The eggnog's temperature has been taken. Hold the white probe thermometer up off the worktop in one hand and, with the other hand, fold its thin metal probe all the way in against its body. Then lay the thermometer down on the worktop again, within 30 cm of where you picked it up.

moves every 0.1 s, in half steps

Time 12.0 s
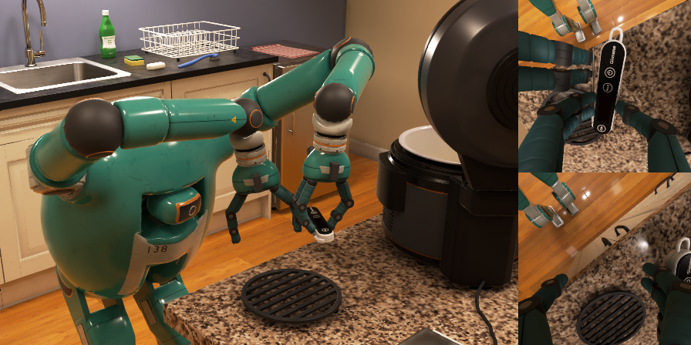C520 R506640554519598502597480512105t500438646i512562646m488560646e437574504 L530633544493600498596507526025t500522645i512481646m488479646e551569618

R535502509501502499500
R529500507i500508498
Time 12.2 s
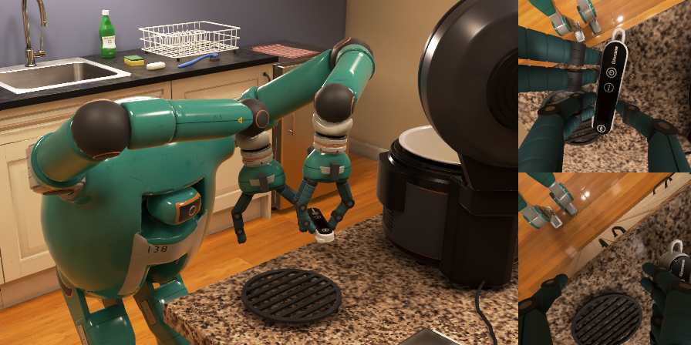C520 R508641554520598503597480512104t500438646i512560647m488559647e439575505 L531633544493600498596507526025t500523645i512482646m488480646e551569618

R523498504500502497500m500501500
R517498502 Li500521491m500526488
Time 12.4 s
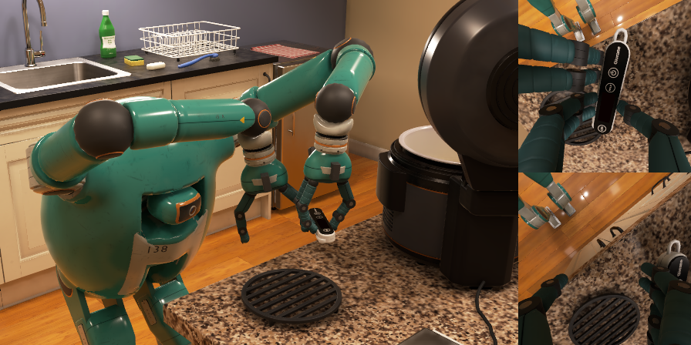C520 R510640555521598502597479512102t500438646i512559647m488557647e440575505 L531633544493600498597507525025t500524645i512484646m488481646e551569618

Rm500504500
Li500519492m500524489
Rm500506499
Ri500512497m500507499
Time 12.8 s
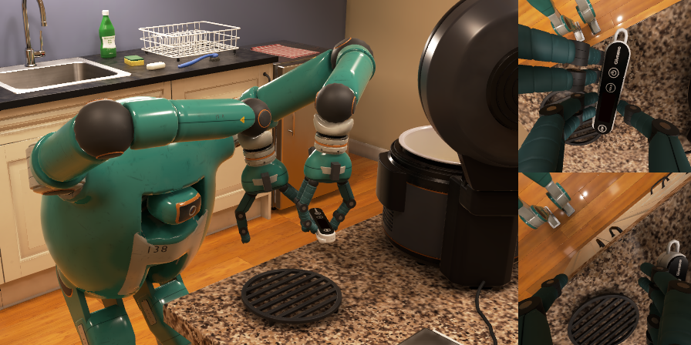C520 R510640555521598502597479512102t500438646i512559648m488557648e440575505 L531633544493600498597507525025t500524645i512484646m488481646e551569618

R496500499i500512496 L494500500500492503500
R477500496i500513496m500508498 L500502500500486503500
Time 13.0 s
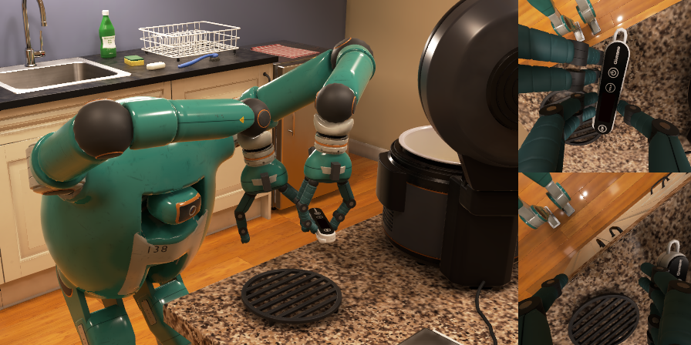C520 R509640554521598502597479511104t500438646i512560647m488559647e439575505 L531634544493600498596507526025t500524645i512483646m488481646e551569618

R457496491m500507498 L510506501501480501500
R438492485m500500499 L523510501500476500500
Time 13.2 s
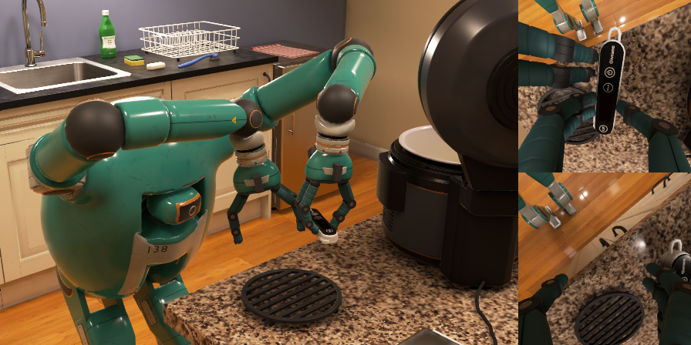C520 R504640554521598502597479511111t500438646i512568645m488564646e436575503 L532634544493600498594508532025t500523645i512482646m488481646e552569619

R432484477i500497501m500497501e436488476 L534514504500470500500i500522490
R436474470i500492502m500496501e431486479 L539516505500466500500
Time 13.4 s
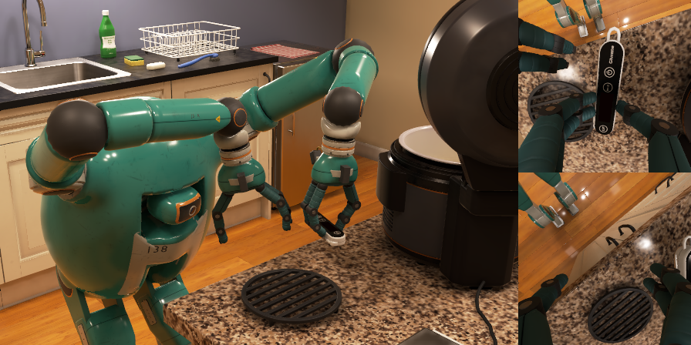C520 R497639551521598502597479511111t500438645i512570644m488563646e429573500 L535636545493600497591508542025t500523645i512482646m488481646e552570620

R440466465i500491503e427488480 L541518505500464500500
R444466464i500493502 L539520505500466500500
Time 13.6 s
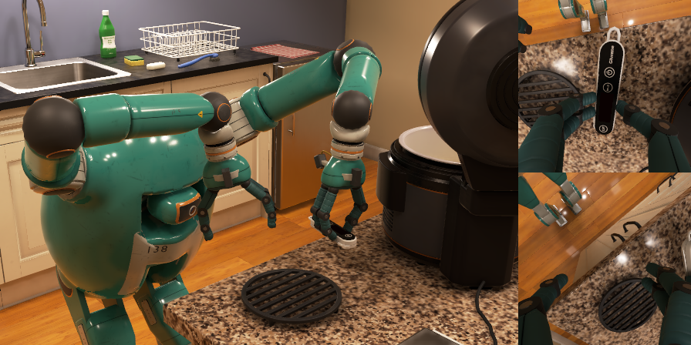C520 R490635548521598502597479511107t500438645i512564646m488561647e421572498 L540638545493600496584508554025t500523645i512482646m488481646e553571621

R453472469 L531536504500474500500
R465478477 L521552503500482500500
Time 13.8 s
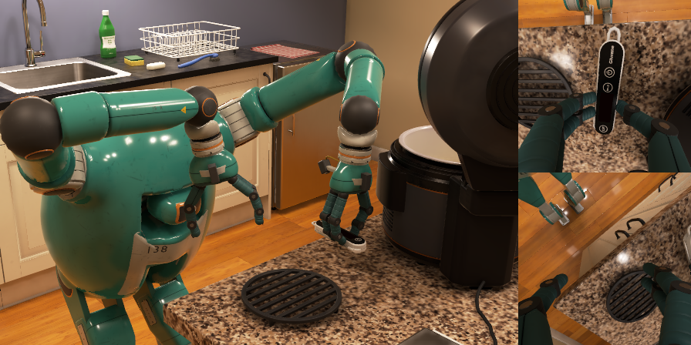C520 R485632544521598503597479511106t500438646i512561647m488561647e414572496 L543641545494600495578508562025t500523645i512482646m488481646e554572622

R482488487 L511558502
L503548500
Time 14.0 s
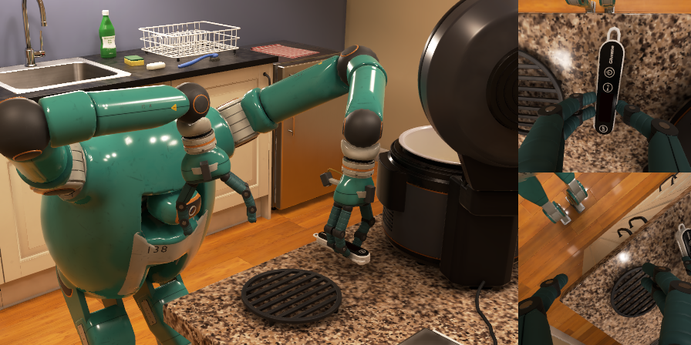C520 R483630542521598503597479511105t500438646i512561647m488561647e410572496 L545648546494600495575508565025t500523645i512482646m488481646e556575622

R500500500 L500534500e501506493
L500520500
